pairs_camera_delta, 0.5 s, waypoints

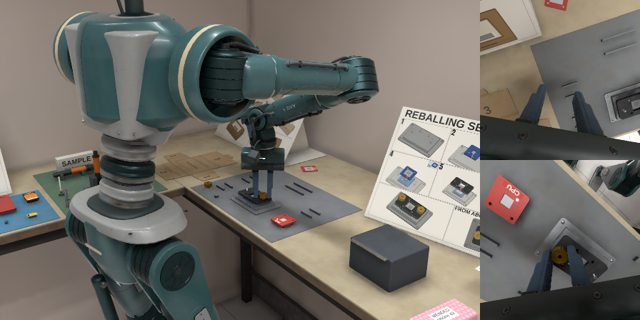R 60 87 1439, 1 94 35, -100 -3 9, 23. L 40 -59 1629, 20 91 35, 5 35 -94, 40. Base. Camera 638, -2 -93 -35

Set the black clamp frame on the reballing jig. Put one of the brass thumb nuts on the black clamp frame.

R: position x=+1 y=-5 z=+0 rotation rx=-0.2 ry=+0.2 rz=-0.3 grip=-5 | L: position x=+0 y=+0 z=-1
